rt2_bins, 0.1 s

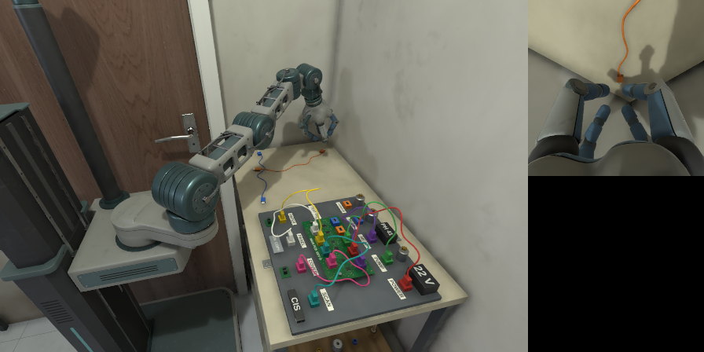R 694 315 91, 33 19 -92, 7 97 23, 36, tips 0 -28 157, 27 0 157, 0 28 158, -27 0 157. Base. Camera 295 -598 562, 14 82 -56, 98 -20 -5

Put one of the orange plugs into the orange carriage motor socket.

0 133 132 119 133 126 124 197 128 128 128 128 128 128 128 128 128 128 128 128 128 128 128
